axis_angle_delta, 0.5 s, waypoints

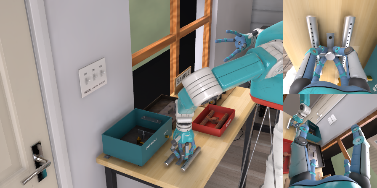R 341 -11 349, 34 94 -7, 94 -33 9, 126, tips 0 -73 123, 72 0 123, 0 72 123, -72 0 123. L 257 444 19, 0 1 -100, 55 83 1, 26, tips 0 19 124, 17 0 124, 0 -20 124, -20 0 124. Base. Camera -396 1367 824, 62 -66 -42, -74 -67 -4

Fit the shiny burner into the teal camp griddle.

right position: 0.0 0.0 0.0; rotation: 0.40 0.89 -0.22 0.1
left position: 0.1 0.0 2.8; rotation: -0.03 -0.06 -1.00 0.6; gripper: 0.4; thumb: 0.0 -3.2 -2.1; index: -4.0 0.0 -3.5; middle: 0.0 4.2 -3.3; ring: 4.0 0.0 -3.3
base: 0.0 0.0 0.0
